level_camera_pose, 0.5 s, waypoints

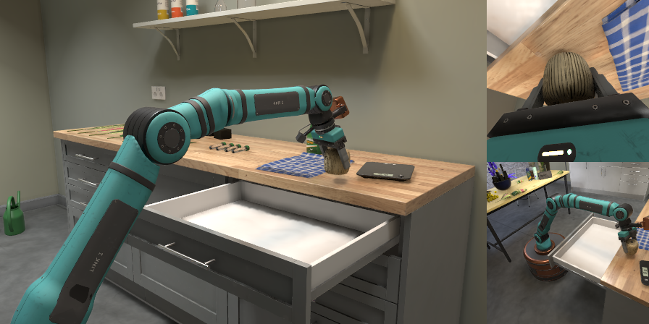R 299 288 1355, 37 91 18, -45 1 89, 77. Camera 501, 0 21 98, 100 1 0
R575572589537591518455501589077

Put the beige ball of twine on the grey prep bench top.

R576576591538591519455500589072
